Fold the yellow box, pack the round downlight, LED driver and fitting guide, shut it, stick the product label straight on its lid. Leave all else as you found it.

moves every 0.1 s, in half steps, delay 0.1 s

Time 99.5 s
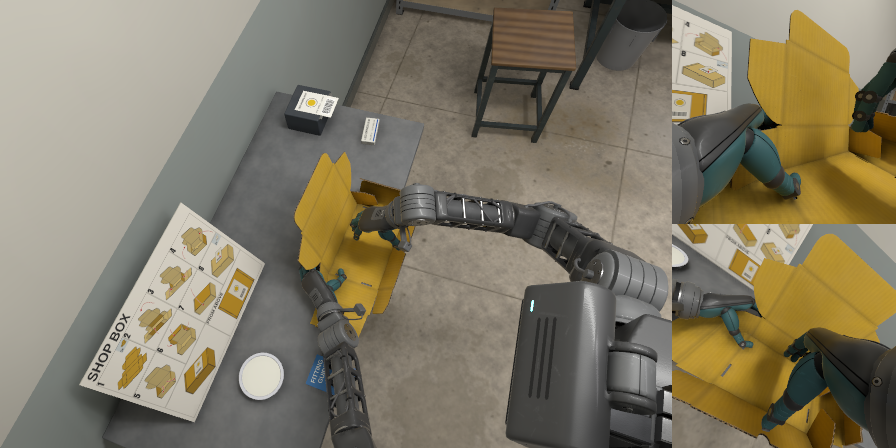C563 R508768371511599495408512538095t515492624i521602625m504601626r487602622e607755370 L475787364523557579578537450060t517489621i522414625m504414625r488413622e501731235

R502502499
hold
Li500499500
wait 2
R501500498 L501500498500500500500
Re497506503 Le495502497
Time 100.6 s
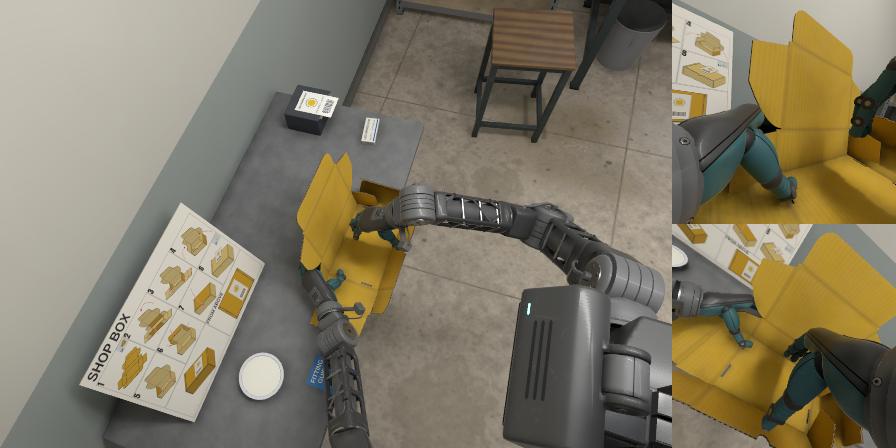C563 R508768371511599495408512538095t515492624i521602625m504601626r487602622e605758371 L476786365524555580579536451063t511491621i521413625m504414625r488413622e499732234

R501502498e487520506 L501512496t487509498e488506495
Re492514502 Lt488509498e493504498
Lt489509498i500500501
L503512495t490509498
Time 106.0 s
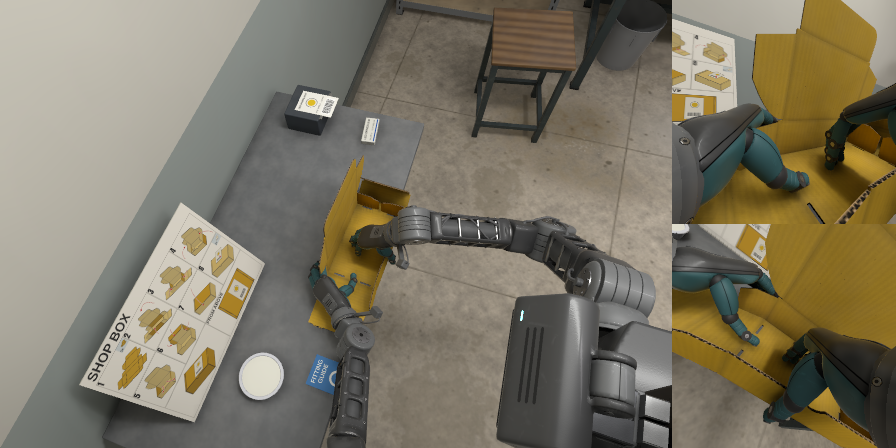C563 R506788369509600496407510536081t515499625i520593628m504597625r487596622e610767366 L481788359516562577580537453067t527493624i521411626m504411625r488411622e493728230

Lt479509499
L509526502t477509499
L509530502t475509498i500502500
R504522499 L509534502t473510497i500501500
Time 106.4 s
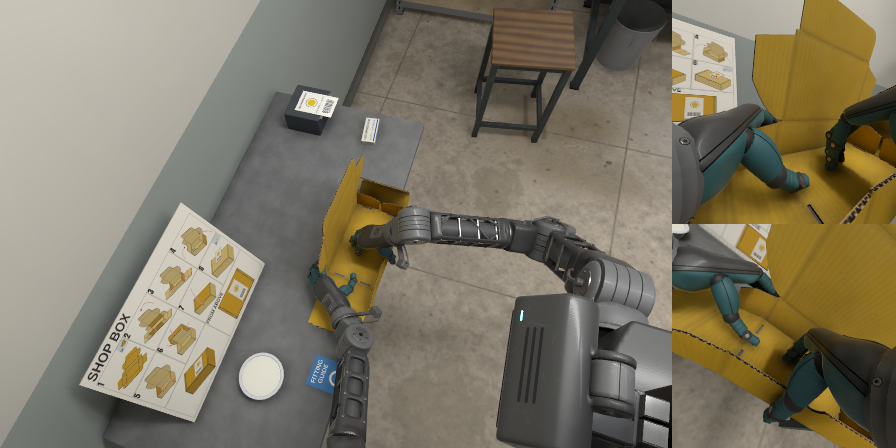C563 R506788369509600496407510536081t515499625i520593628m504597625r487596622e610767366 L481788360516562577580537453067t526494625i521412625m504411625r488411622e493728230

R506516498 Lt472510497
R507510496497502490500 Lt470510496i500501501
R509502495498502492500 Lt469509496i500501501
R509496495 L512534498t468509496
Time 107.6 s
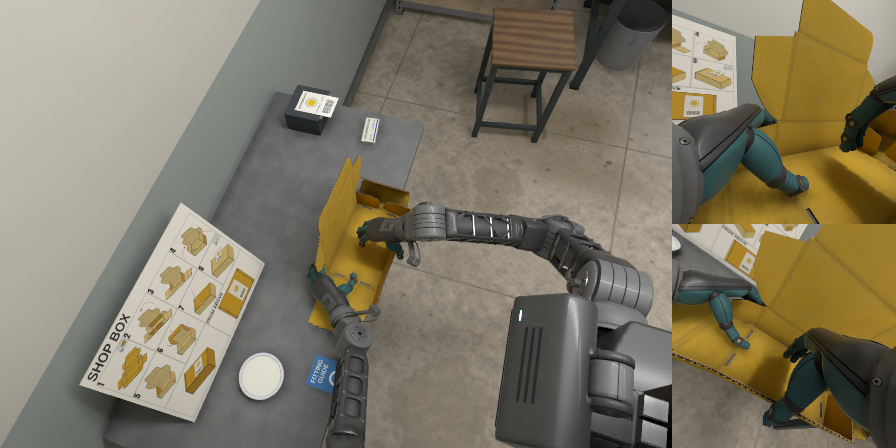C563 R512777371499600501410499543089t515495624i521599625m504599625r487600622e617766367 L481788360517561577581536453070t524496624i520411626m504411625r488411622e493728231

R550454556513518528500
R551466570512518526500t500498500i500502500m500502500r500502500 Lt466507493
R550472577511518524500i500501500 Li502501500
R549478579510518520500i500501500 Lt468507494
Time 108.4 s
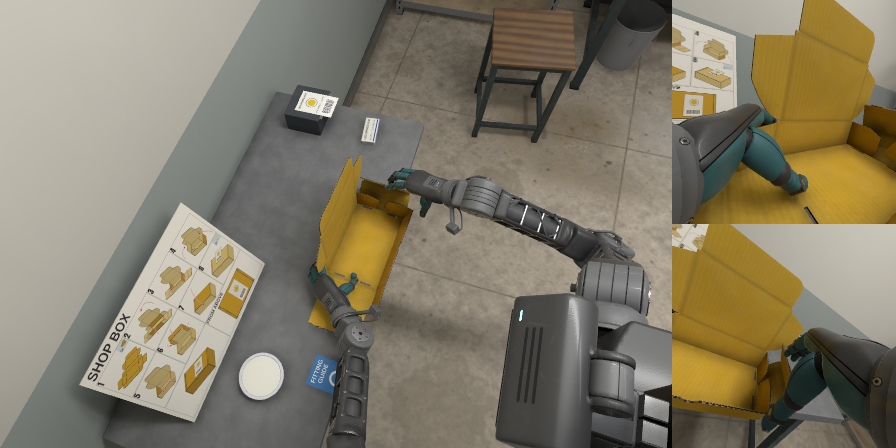C563 R528763398470594518427466559095t515492624i521602625m504602625r487602622e640767355 L482788360518561577581535454069t524494624i521410625m504411625r488411622e494728231

R515536535t500512502i500495501m500497500 Lt472508495
R506538506497504497500t500495499i500503499m500501500 Lt473508495
R503540497m500501500 Lt474508496
R503532497m500501500 Lt474509496
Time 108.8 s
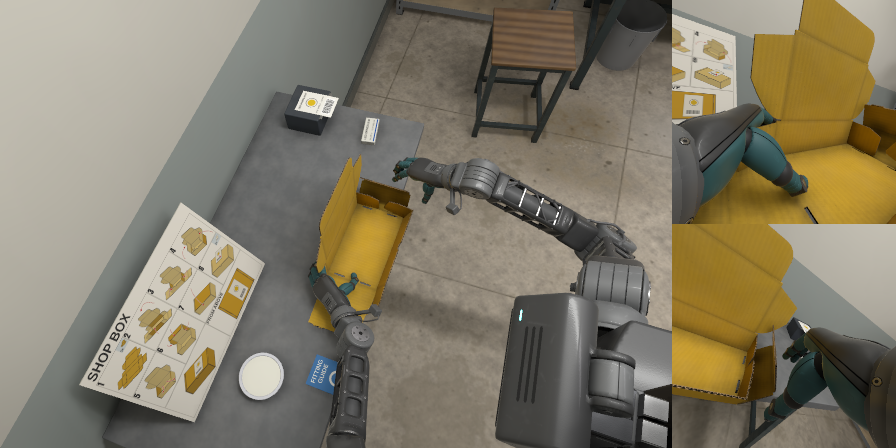C563 R532769407477597512426475562082t515501626i521596627m504600625r487601622e640765358 L481788360517561577581536454069t525495623i521411625m504411625r488411622e494728231

Lt475509496
Lt476510497i500502501
Lt478510497
Lt479510497
Lt480510497
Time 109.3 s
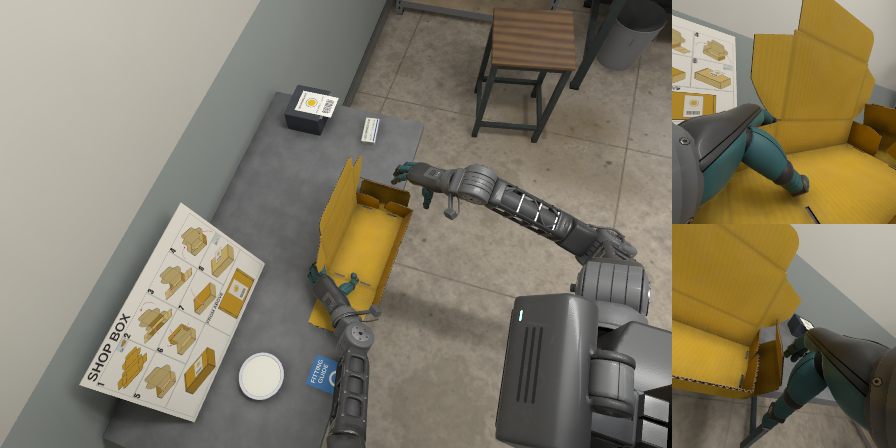C563 R531773407477597513426475563092t515493625i521600625m504601625r487601622e640766356 L481788360517562577581536453070t526496623i522410626m504411625r488411622e494728231

Lt481510497i500503500
R506502498 Lt482510497
R508502500 Lt483510497
hold
Lt482509498i499502500
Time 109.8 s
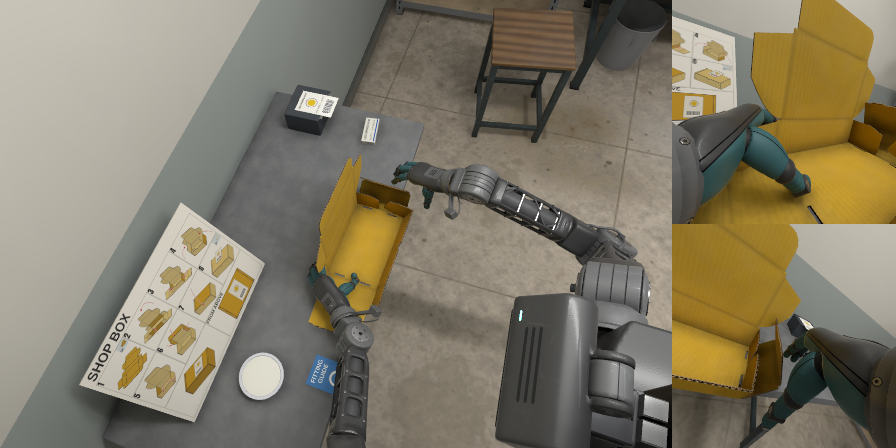C563 R532773407477597513426475563092t515493625i521600625m504601625r487601622e640766356 L481788360516562577580537453070t528496621i522411625m504411625r488411622e494729231

Lt482510499
hold
R503504495501502502500t500501500r500498500
R497510484504508507500t501507501i500495501m500497500 Lt482510499i500501501
R489518472510512512500t500502500i500497500
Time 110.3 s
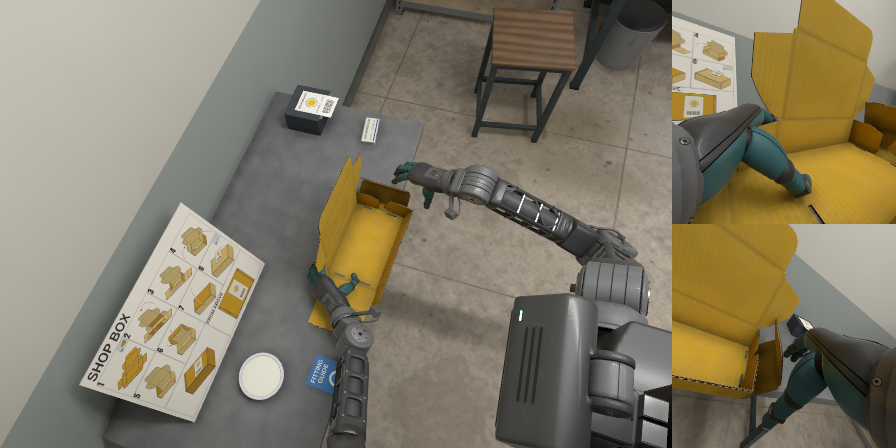C563 R532773407477596513427474563091t515494625i521600625m504601625r487600622e640766356 L481789360516562577580537453070t529496621i521412625m504411625r488411622e494729231

R487516462510516514500t500510501i500493501m500496500
R483510459510518514500t500522501i500487501m500493500r500497500 Lt484509499
R483506463507518510500t502536498i500479501m500489500
R484508467504518505500t501522499i500486501m500493500r500494500 Lt482509499i500502500
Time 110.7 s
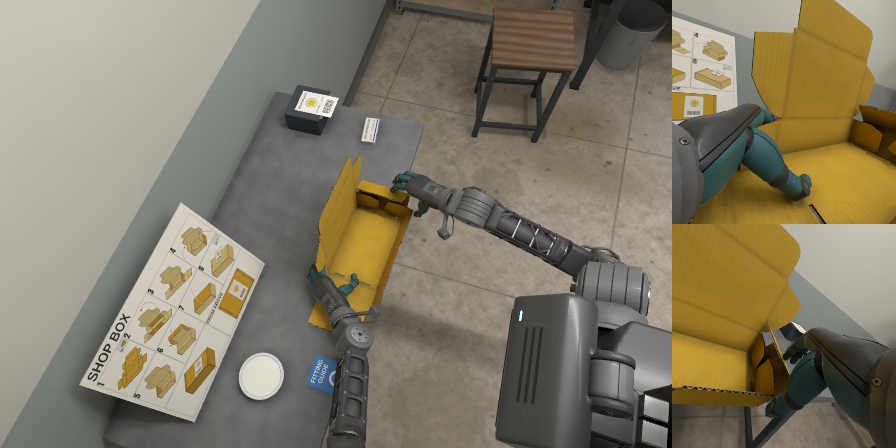C563 R528775401470592523438462569067t515511626i521591626m504594625r487598622e638773346 L481789360516562577580537453071t529496621i521410626m504411625r488411622e494729231

R483508472501518502500t502508498i500489499m500494500r500491500 Lt486510500
R484506474501520502500t501510496i500484497m500485499r500486500 Lt482510500
R482506476502526499500t501502498i500490498m500489499r500491500 Lt484510500
R485506477503532497500t501488501i500504500m500499500r500500499 Lt479509500
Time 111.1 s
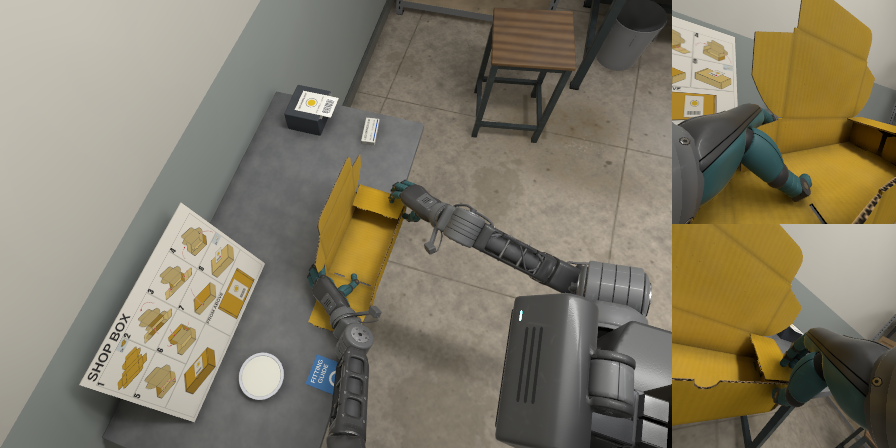C563 R524775396471591529449459575037t514528624i521575625m504584625r487585622e631779339 L481789360516562577580537453071t529497621i521411626m504411625r488411622e494729231

R489508485501522498500t502477501i500516500m500506500r500506500 Lt483510500i500501500
R495508491499510498500t503477500i500517500m500508500r500506500 Lt480509499
R504506501t502482499i500512499m500507500 Lt482510499
Rt501489499i501507499e504496505 Lt478509499
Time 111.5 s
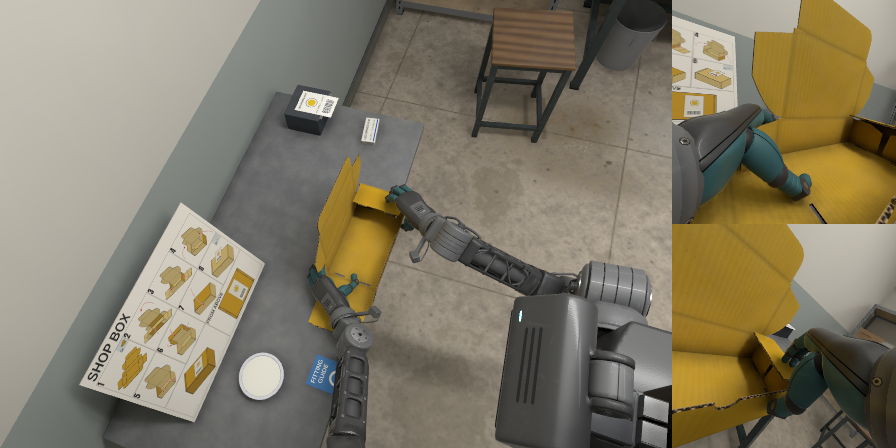C563 R522776394476591534459459581069t515505624i521590625m504589625r487590622e623782334 L481789360516562577580537453070t529496621i521411626m504411625r488411622e494729231

Rt501495500 Lt480510500i501502500
Rt500502500i501501500 Lt476509499
Rt500510501i500494501m500498500r500496500 Lt479510500
Rt500511501i500492501m500497500 Lt479510499
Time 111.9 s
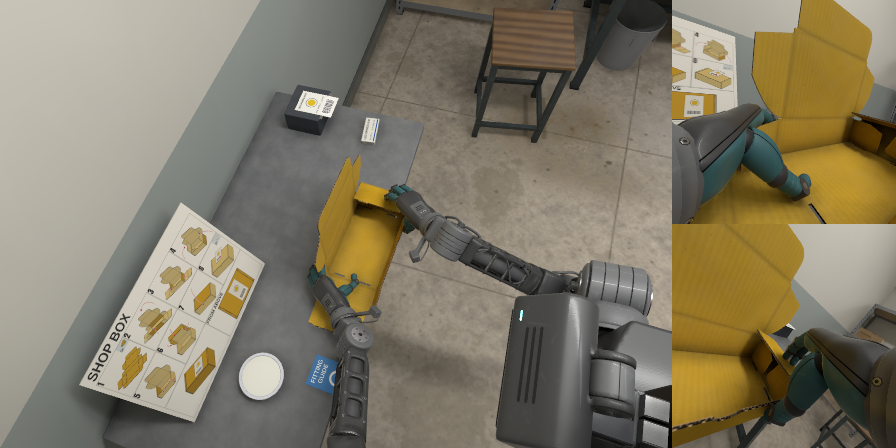C563 R522776394476591534458459581079t515499624i521595625m504593625r487590622e623782334 L481789360516562577580537453070t529496621i521411625m504411625r488411622e494729231

Ri499492501m500496500r500496500 Lt476509499
Rt500507500i500493500m500496500r500497500 Lt478510499
Lt477509499i500501500
Rt500507500i500494500m500497500r500497500 Lt474509499
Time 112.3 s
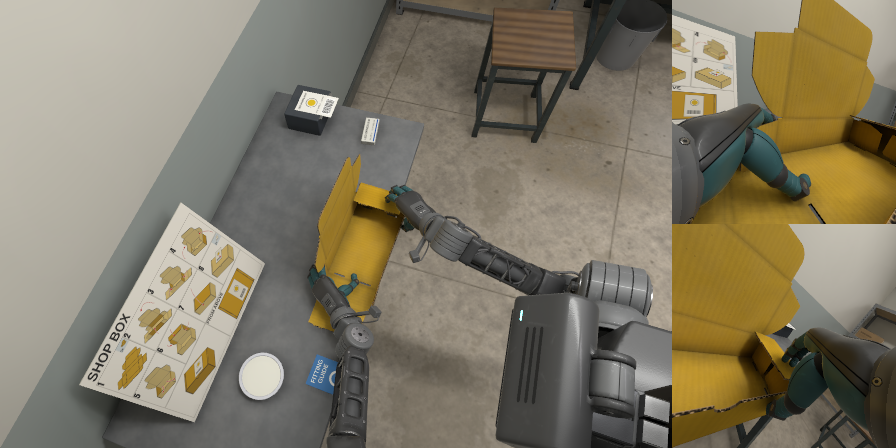C563 R522776394476591534458459581066t515507625i521587625m504589625r487585622e623782335 L481789360517562577580537453070t528496621i521411625m504411625r488411622e494729231

Rt501509500i500494500m500496500r500497500 Lt476509499
Rt501507500m500496500r500497500 Lt475509499i501500500
Rm500496500r500497500 Lt475509498
Rt500502500i500497500m500496500r500496500 Lt474509498
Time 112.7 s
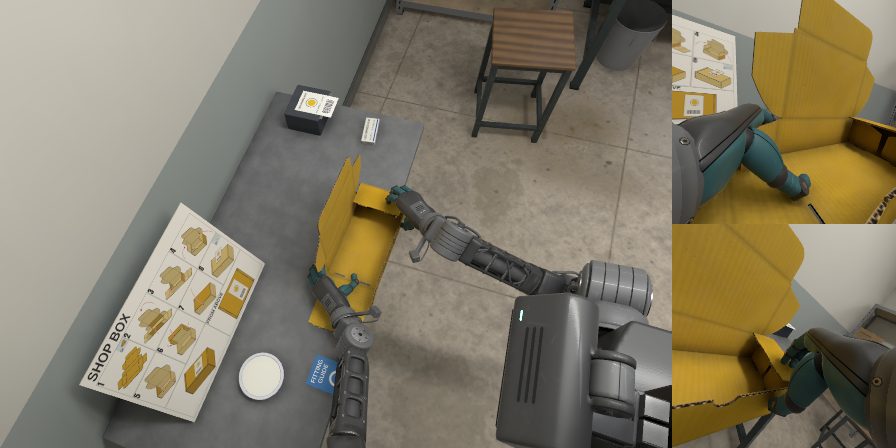C563 R522776394476591534458459581058t515512625i521583625m504586625r487582622e623782335 L481789360517562577581536453070t528495621i521411625m504411625r488411622e494729231

R503502497500502500500
R499504496501504502500t501500500i499500500m500498500r500501500 Lt473509498
R494504494501506502500t500499500i500501500r500504500
R491504492501506498500t501498500i500502500r500506500 Lt472509498
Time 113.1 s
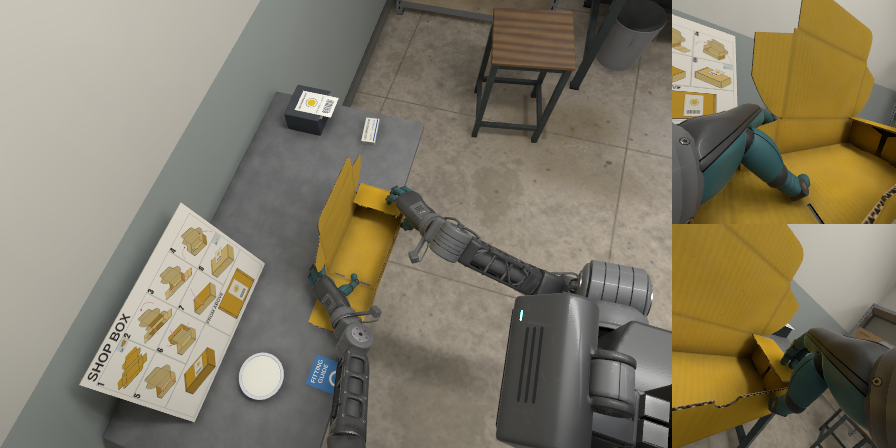C563 R522776394476591535460458581056t514512624i521582625m504585625r487580622e623782334 L481789360517562577581536453070t527495621i521410625m504411625r488411622e494729231

R490506488500504494500t501501500i500499500r500499500
R490508488498500488500t502512499i500493500m500497500r500496500 Lt471508498i500502501
R490508488499498482500t503526496i500486499m501493499 Lt470508498
R490508488498496471500t505538490i500479496m501488498 Lt470508497
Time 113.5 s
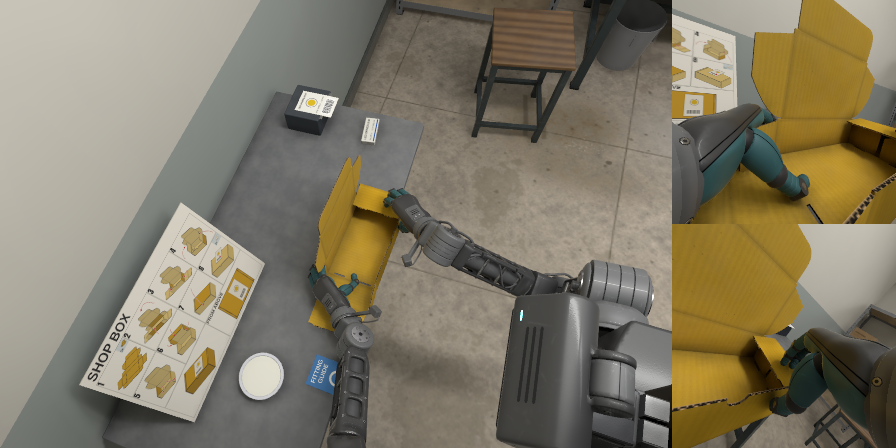C563 R520777393482592536459460582053t512514624i521578625m503585625r487580622e619783334 L481789360517562577581536453070t527495621i521410625m504411625r488411622e494729231

R490510488496496468500t506540488i499480496m501487498 Lt470508497
Rt507533490m500489499r500498500 Lt469508496
R494512495497498490500t508522495i500484498m500495500r500493500 Li501503500
Rt509511498i501489499m500501501 Lt469508496
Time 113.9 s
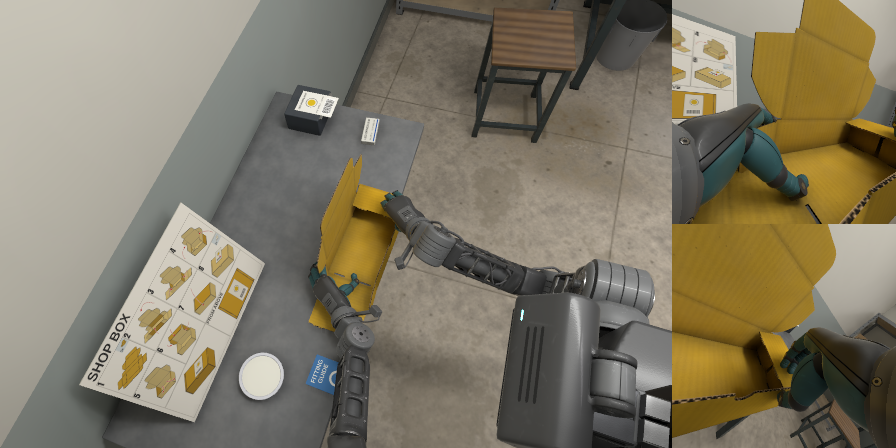C563 R520776391495593536453466581033t507526622i520575625m504572623r487578622e613782338 L482788360517561577581536454069t525495621i520410626m504411625r488411622e494728231

R496514499t509506500i501493499m500503501 Lt468508496i502503500
Rt508503500i501495499m500504501
R501516498494494495500t508502500i501497500m500504501r500501500 Lt468507496
R507516496493484492500t508500501i501500501m500502501r500502500
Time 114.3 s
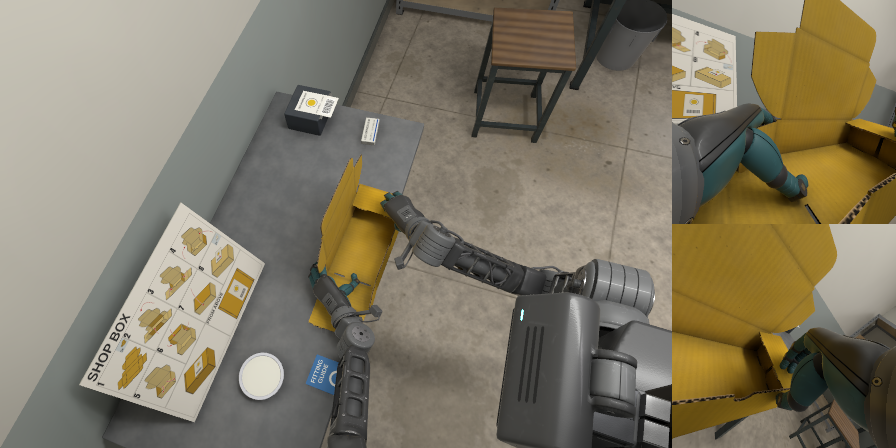C563 R519776391495593536452466581037t508522623i520573624m504575624r487572622e613782338 L482788360517561577581536454069t525495621i521411625m504411625r488411622e494728231

R513516496493476490500t507489501i501510501m500509501r500512500 Lt468507496
R518518497493474490500t505495501i501503501m500502501r500505500 Li501501500
R519520501495470491500t502487500i501511500m500509500r500510500
R517520507496466495500t500497500i501505500m499503500r500501500e554480527 Lt468507496
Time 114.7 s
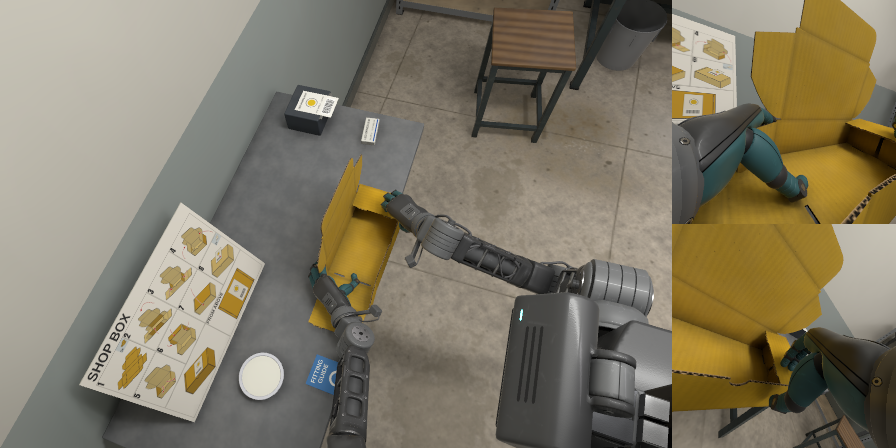C563 R521776391493594533439470573049t515515624i520579625m504581625r487580622e618781341 L482788360517561577581536453069t525496621i521411625m504411625r488411622e494728231

R516520512496462495500t500493500i502510500m499509500r500506500
R515518514498462494500t500499500i502506500m499506501r500502500
R515516514498462494500t500496500i501508500m499510502r500504500
R514516512499460496500i500504500
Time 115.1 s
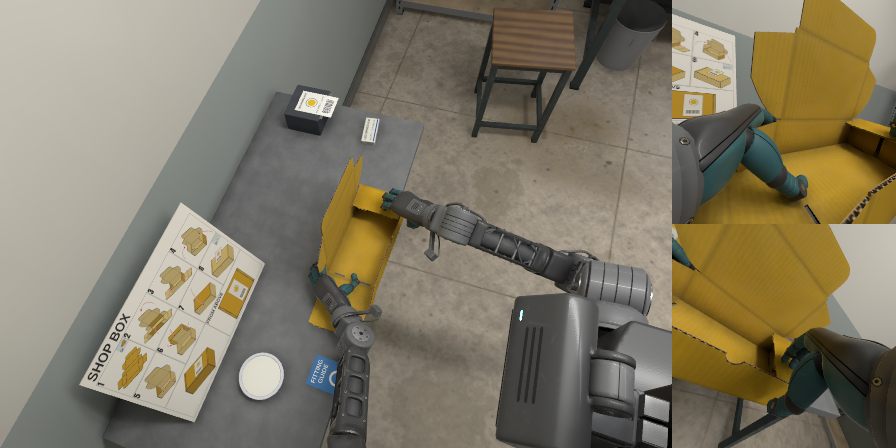C563 R523777393486594532421470554061t515509624i522588625m504584623r487585622e629777346 L482788360517561577581536453069t524495621i521411625m504411625r488411622e494728231

R515516514497460497500t500497500i499500500m500510502r500503500
R513516515497460497500t500498500i499497500m500508502
R511514515496462495500 Lt468507496i500501501
R508514514496462495500t500498500m500504502r500502499
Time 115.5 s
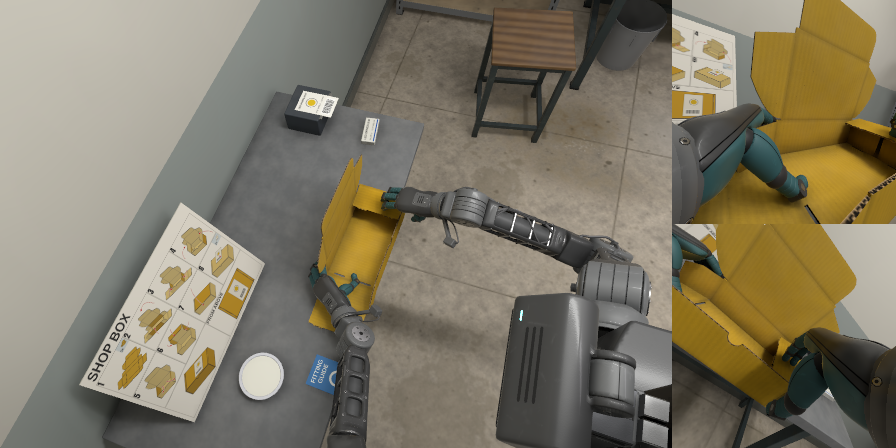C563 R524777395478594527410470530070t515506624i521590625m504593625r487588622e639769352 L482788360517561577581536453069t524495621i521411625m504411625r488411622e494728231

R508512514496460495500t500499500i500497501m500501502
R508512514496460495500t500498500m501500502
R508512514496460495500t500499500m501497501r500501500
R507514515496462493500i500498500m501503500 Lt468506496
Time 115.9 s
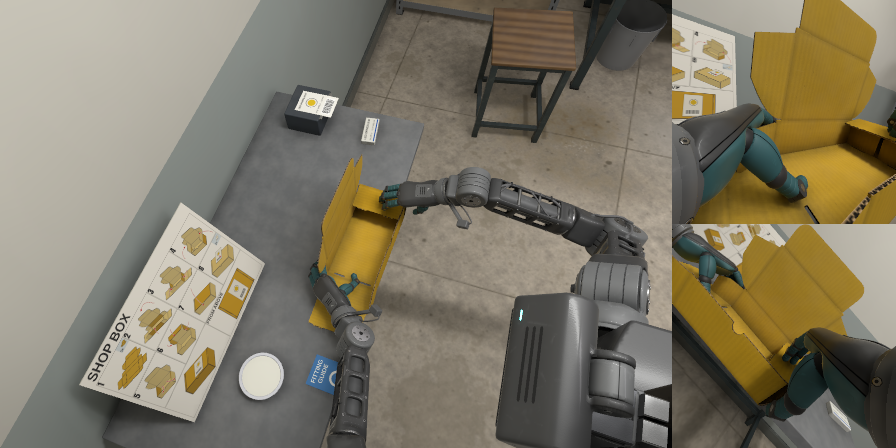C563 R525777398472594519404471505074t515505624i521591625m503596626r487589621e644760361 L482788360517561577581536453070t524496621i521410626m504411625r488411622e494728231

R506514513496460493500t500508500i500495500m501500499
R504514513496460493500t501519499i500489500m501496499 Li501503500
R502512512496460495500t501529497i500481500m500491500
R500512513498460494500t500492500i501497501m500492500
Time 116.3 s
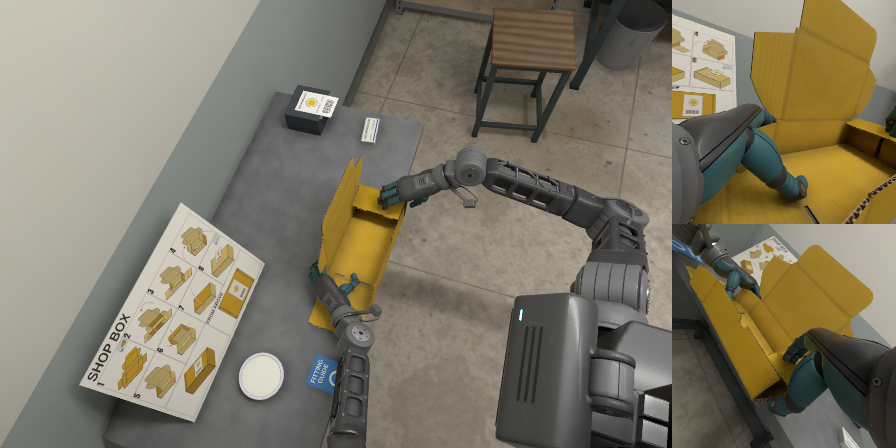C563 R524777401469595509406472480062t516516624i520592625m504596625r487590621e644752369 L482788360517561577581536453070t524496621i521411626m504411625r488411622e494728231

R499512511498460494500t498484500m500493500 Li501502500
R497514511498460492500t495484500i502496501m501491500r500498500
R497514509496460495500t498494499i501496500m500491500
R496516507494460495500t500502500i501497500m500493501r500497500 Li500501500
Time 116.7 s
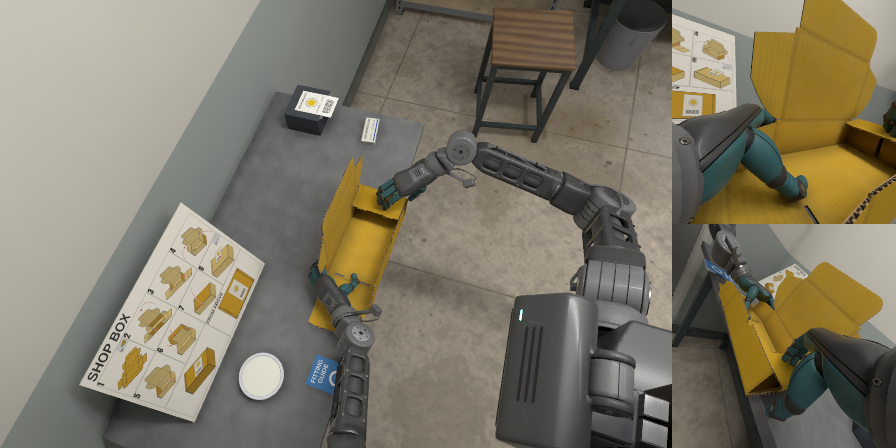C563 R523777403469595499415472456072t515504624i521590626m504591625r487589621e637749375 L482788360517561577581536453070t524496621i521412625m504411625r488411622e494728231

R495516506495460497500i500499500m500498501 Lt468506496
R493516504495460497500t501516500i500493500m501495501r500496500
R492518500494460500500t501527497i499485499m501492500 Lt468506496i501500500
R489516499492462502500t502538492i499477498m501487499r500496500
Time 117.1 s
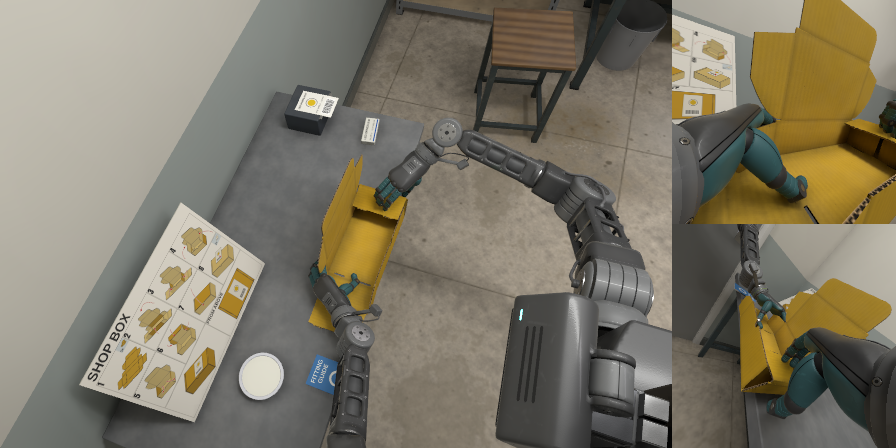C563 R521777405469594487430468437059t515513625i521587625m503587624r487586621e626747380 L482788360517562577581536453070t524496621i521412625m504411625r488411622e494728231

R491518497493464504500t502530492i499477497m501486499r500496500
R493518496493466504500t499484502i500497500m501497501
R494516494497476503500t498479502i501498500
R498516492500488500500t497477501m501499501 Lt468506496
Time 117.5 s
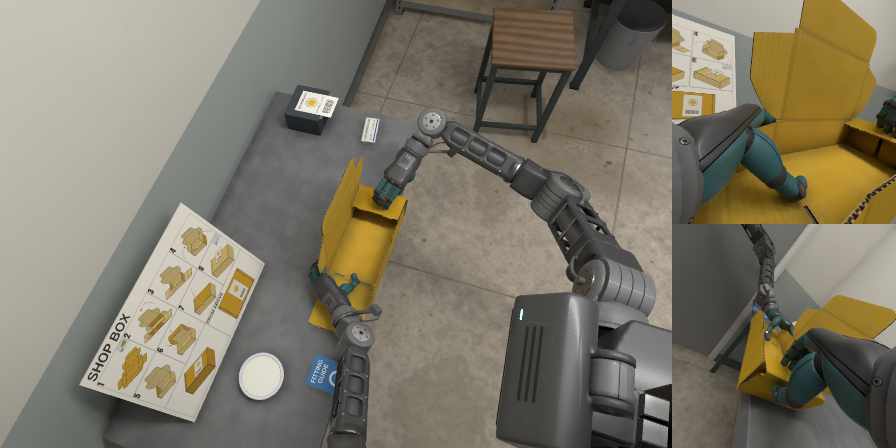C563 R518777405468591473448460424041t516524624i520580625m504580624r487581621e613747383 L482788360517562577581536453070t523496621i521411625m504411625r488411622e494728231

Rt499492500m500500502
Rt500501500
Rt501505500
R502514493501498496500t501502500m500500501r500496500
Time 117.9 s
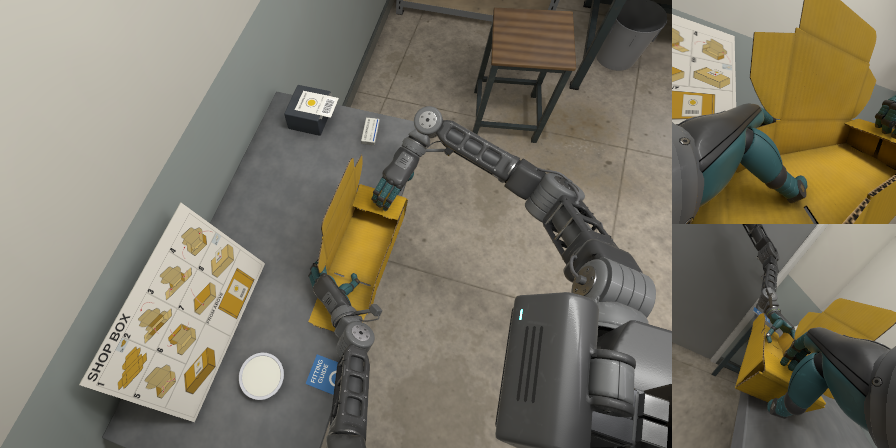C563 R518777405468591473450460423055t515510624i521581625m504581625r487581621e610747383 L482788360517562577581536453070t523496621i521411625m504411625r488411622e494728231

R500516494495496497500t501508500i500496500m500498500r500494500
R498516494491494498500r500495500
R498516494489494499500
R498516494489492499500
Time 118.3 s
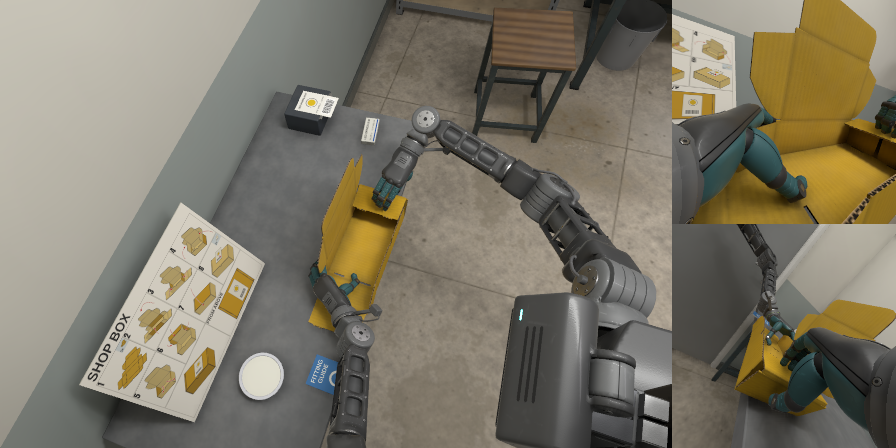C563 R518778405469589467453456424047t516518624i521580625m504580625r487576621e608748383 L482788360517562577581536453070t523496621i521411625m504411625r488411622e494728231

R495516491491490498500
R493516485499486496500
R492516480517484493500
R494518479530486489500
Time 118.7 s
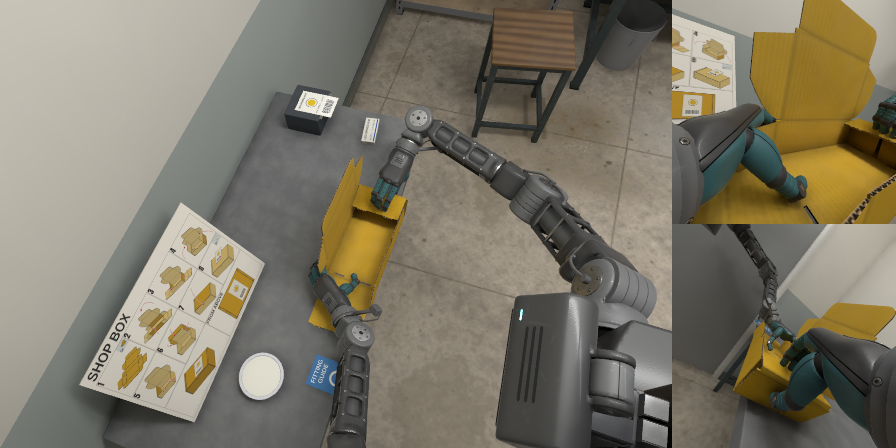C563 R516778404472588461458452423046t516519624i521579625m504580625r487576621e601748383 L482788360517562577581536453070t523496621i521411625m504411625r488411622e494728231

R494520479538488487500e511484509
R495526476536490487500
R498528480524492491500
Rt499506499i500493500m500497501r500497500 Lt468506496
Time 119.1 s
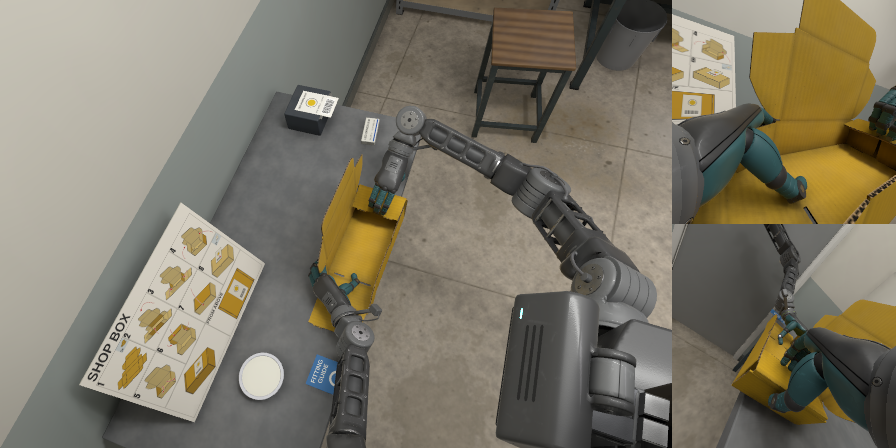C563 R515777403479595479463472411049t516516625i521580625m504579624r487576621e602744385 L482788361517561577581536453070t523496621i521411625m504411625r488411622e494728231

Rt499508499i500492500
Rt499509499m500497501 Li500500501
Rt499510499i500491500
Rt500512499m500497501
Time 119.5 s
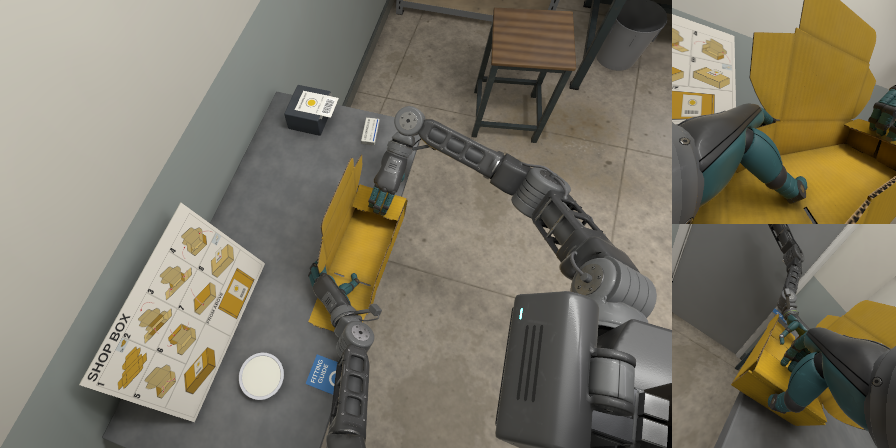C563 R515777403479596479464473411048t516516625i521580625m504578624r487573621e602744385 L482788361517561577581536453071t523497621i521410626m504411625r488411622e494728231

R503532491502500493500t500513498i500490500m500496501
R505528494493498490500t500515497i500489499m500496500 Li500502500
R506524498486498488500
R506520500484496488500t500516497i500487498m500494500r500499500
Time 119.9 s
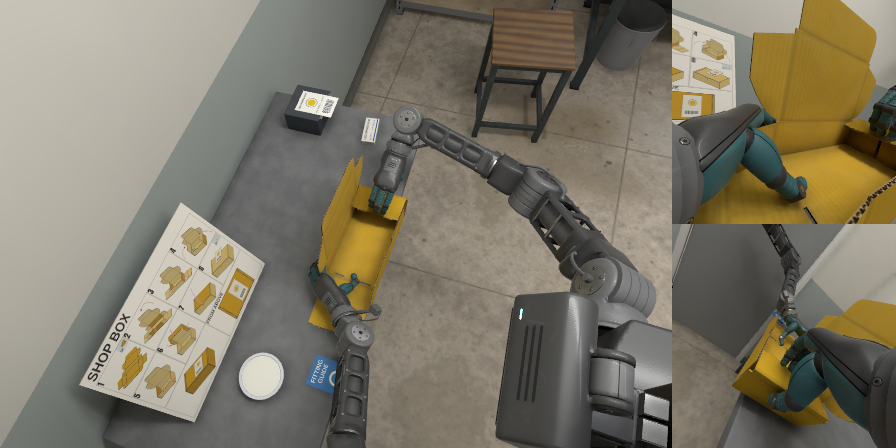C563 R515777403481595474464469412047t516518624i520580625m504579624r487573621e600744385 L482788361517561577581536453071t523497621i521410626m504411625r488411622e494728231

R507514502484496488500t500510499i500490499m501494500 Li501502499
R507510502483496491500t500503500i500494500m501495500r500499500
R506508500487498491500 Lt469506496
Lt470507496
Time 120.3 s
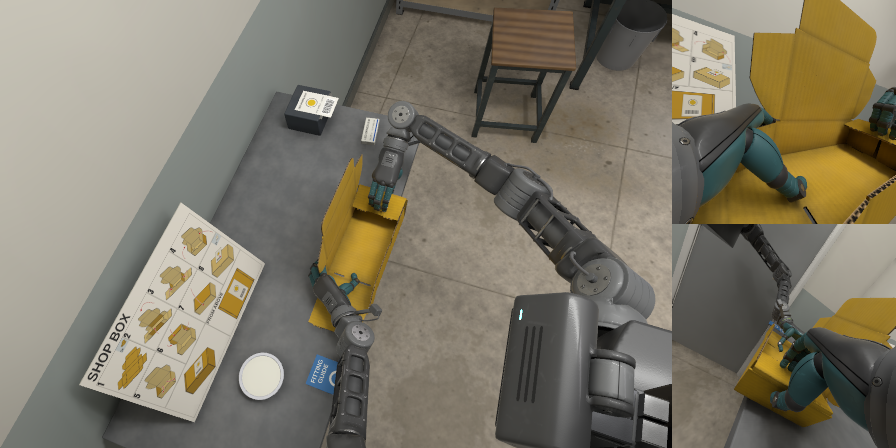C563 R516777404487591461464459416042t515520624i520575625m504579625r487574622e591743384 L482788360517561577581535453069t523496622i521412625m504411625r488411622e494728231

R504508493 Lt472507496
R503510489t500505500i500496500m500495500 Lt469507495
R502510485500500500500 Lt467506494i501500501
R501512481 Lt470507495
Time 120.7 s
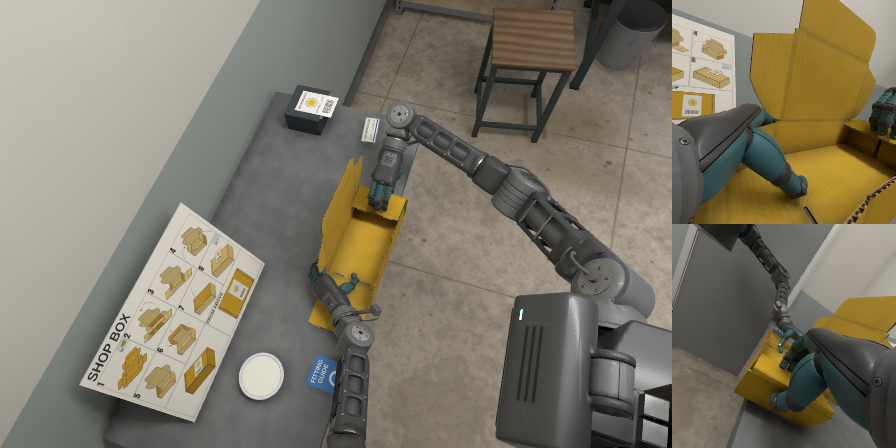C563 R515777404488591460463459416042t515518624i520573625m504577625r487573621e590742384 L482788360518562577581535453069t523495622i521411625m504411625r488411622e494728231

R498512480t501508499m500496499 Lt472508496
R499508482498500499500i501496499m500496499r500499500 Lt473508496
R498504486t501506499i500495499 Lt474509496
Rm500497500 Lt475509496
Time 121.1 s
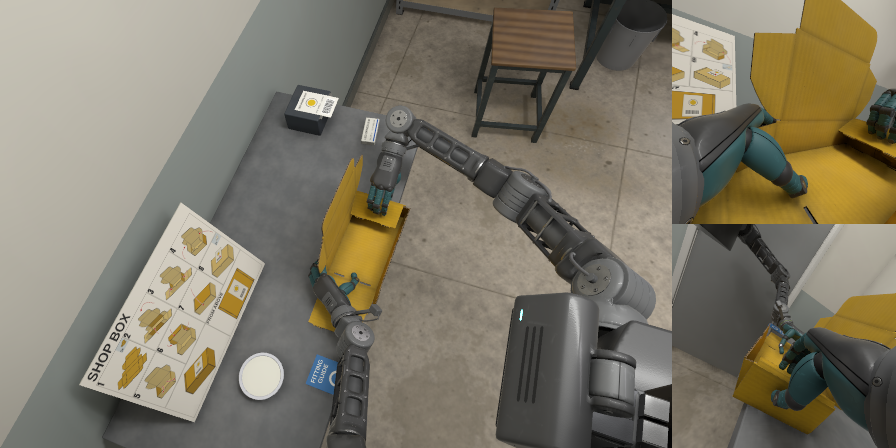C563 R515778401488591460463458417035t515522624i521571625m504573625r487572621e591744384 L482788360517562577581536453070t524495623i521410626m504411625r488411622e494728231

Lt476508497
Ri500498500m500499500r500499500 Lt477509497i500502500
Rt501504500i501500500 Lt478509497
R502506493502500499500t501503500i501500500 Lt479510497
R503510495508500498500t500501500i499500500r500501500 Lt480510497
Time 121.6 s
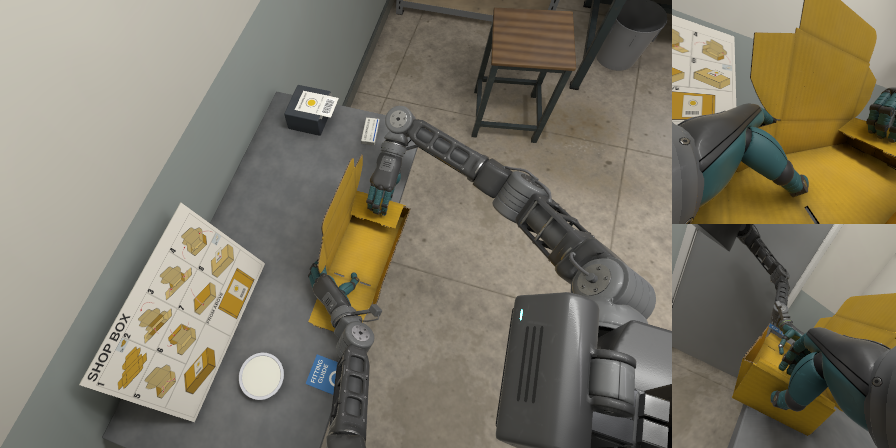C563 R515778401488591460463458417034t515521624i521570625m504571625r487570621e591744383 L481788360517562577581536453069t525495623i521411625m504411625r488411622e494728231

R505514494515500493500i500502500m500500501r500502500 Lt482511497
R505518496519500492500t500502500 Lt483510498
R505518496519500492500 Lt484511498
R506518498t500503500i500499500m500498500r500495500
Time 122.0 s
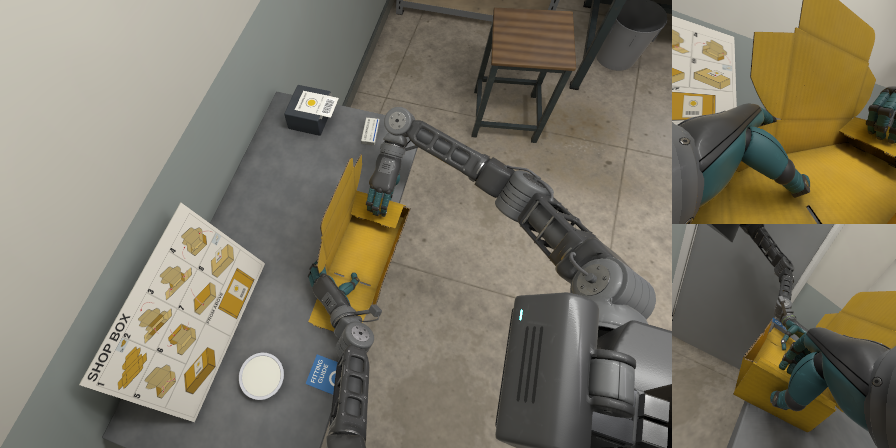C563 R514779401491594467462466414037t515521624i521572625m504574626r487572621e593744384 L481788360516562577580537453070t528496622i521411625m504411625r488411622e494728231

Rt500507499i500496500m500496499 Lt483510498
Rm500495499r500499500 Lt482509498
Rr500498500 Lt482510498i499501500
R505516496503502495500 Lt482509499
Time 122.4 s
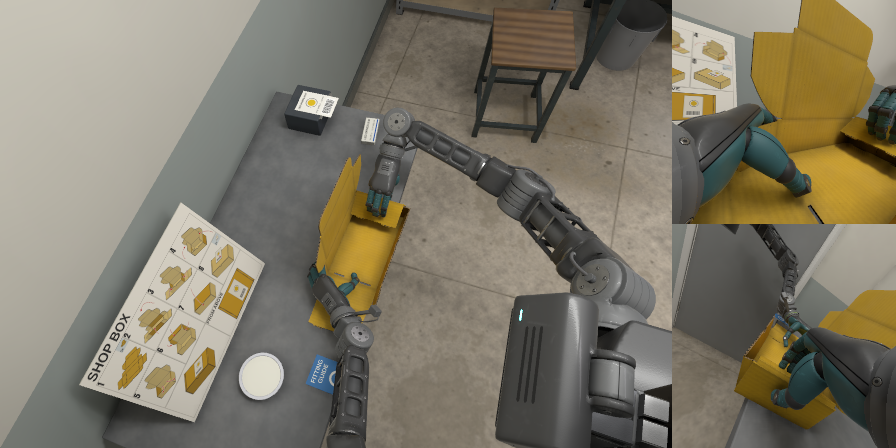C563 R514779401492595471463470412035t515523624i521572625m504575626r487572622e593743384 L481789360516562577580537453070t529496621i521411625m504411625r488411622e494729231

Rr500498500 Lt484510499
R508518498506500494500
R508522498512500492500
R508526498518500490500
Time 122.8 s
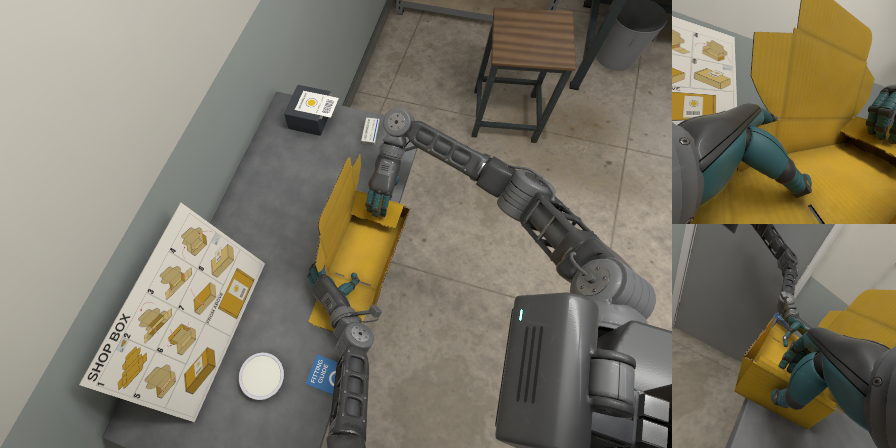C563 R514779401492596472462471412035t515523624i521572625m504575626r487572622e593743384 L481789360516562577580537453070t529496621i521411625m504411625r488411622e494729231

R510530499519502488500
R510532499515502489500r500498500 Lt484509499i500501501
R510534499512502490500r500498500 Lt481509499
Ri499495499r500498500 Lt483508500
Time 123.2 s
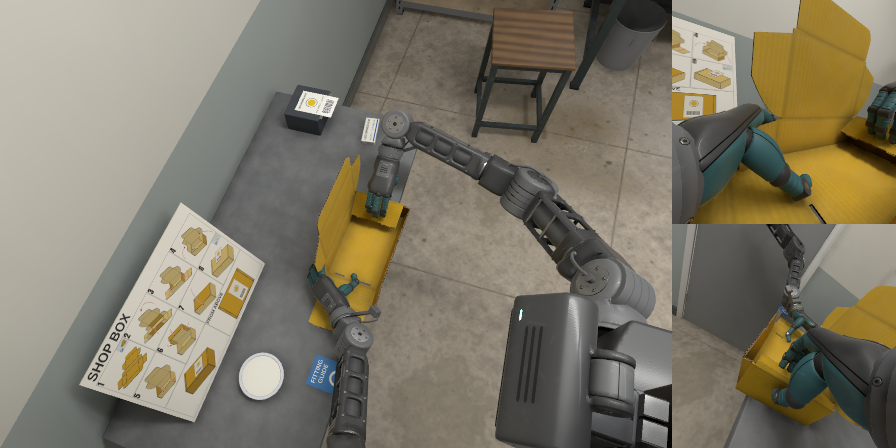C563 R514779402495598480462480410035t515525624i522573625m505576625r487573622e595742385 L481789360516562577580537453071t529497621i521410625m504411625r488411622e494729231

Lt485508500
Rr500499500 Lt483508500i501503500
R511532501504502493500 Lt484508500
R513526500499502496500 Lt481508500
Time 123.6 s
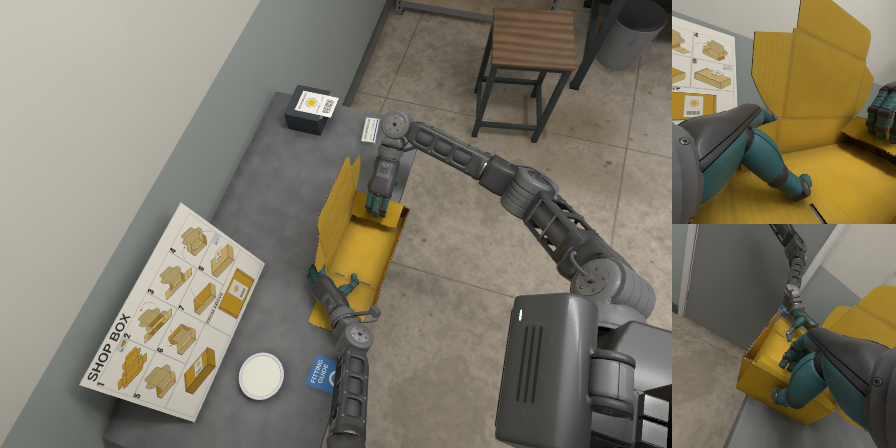C563 R514779402495598481462481410035t515525624i521574625m505577625r487573622e595742385 L481789360516562577580537453071t529497620i521410626m504411625r488411622e494729231

R513520500494500500500 Lt482508500
R513514502490498503500t500501500i500496500m500495500r500499500 Lt480508500i500502500
R513508500492500502500t500494500i500501500m500498500r500502500
R514506498498508499500t500492501i500503501m500500499r500504500 Lt479508500
